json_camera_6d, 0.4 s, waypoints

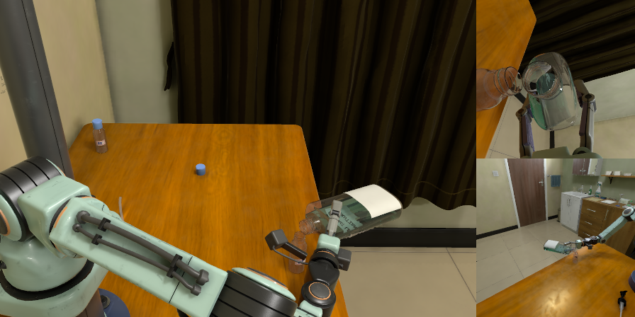R 167 111 777, 30 -45 84, 9 -86 -49, 48. Camera 1350, 1 -84 -54
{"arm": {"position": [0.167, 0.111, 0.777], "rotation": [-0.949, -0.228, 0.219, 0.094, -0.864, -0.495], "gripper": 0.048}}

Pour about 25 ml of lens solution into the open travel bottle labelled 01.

{"arm": {"position": [0.167, 0.107, 0.775], "rotation": [-0.951, -0.196, 0.238, 0.045, -0.851, -0.524], "gripper": 0.038}}
